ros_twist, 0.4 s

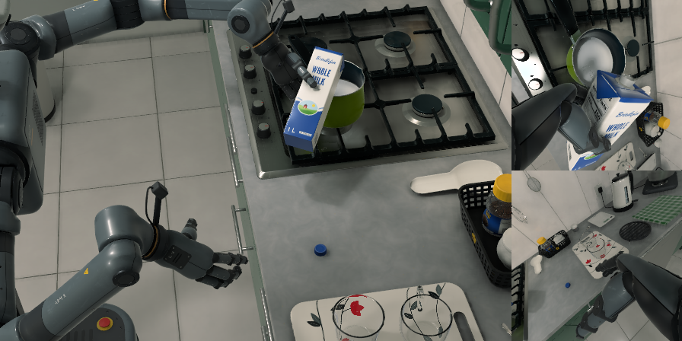R 469 -377 210, 43 68 -60, 64 -69 -33, 96, tips 17 -13 122, 29 106 124, 6 107 125, -18 107 121. L 742 48 197, 49 -84 -22, -21 -36 91, 62, tips 15 -7 124, 27 -86 125, 6 -86 125, -16 -85 121. Camera 426 -1386 1379, 9 71 -70, 99 -15 -3

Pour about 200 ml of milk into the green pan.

right_twist: {linear: {x: 0.000, y: 0.000, z: 0.000}, angular: {x: 0.00, y: 0.00, z: 0.00}}
right_gripper: {position: 0.096}
right_thumb: {thumb_x: 0.000, thumb_y: 0.000, thumb_z: 0.000}
right_index: {index_x: 0.000, index_y: 0.000, index_z: 0.000}
right_middle: {middle_x: 0.000, middle_y: 0.000, middle_z: 0.000}
right_ring: {ring_x: 0.000, ring_y: 0.000, ring_z: 0.000}
left_twist: {linear: {x: -0.009, y: -0.016, z: 0.007}, angular: {x: -0.53, y: 0.34, z: 0.00}}
left_gripper: {position: 0.047}
left_thumb: {thumb_x: 0.000, thumb_y: 0.000, thumb_z: 0.000}
left_index: {index_x: 0.000, index_y: 0.000, index_z: 0.000}
left_middle: {middle_x: 0.000, middle_y: 0.000, middle_z: 0.000}
left_ring: {ring_x: 0.000, ring_y: 0.000, ring_z: 0.000}
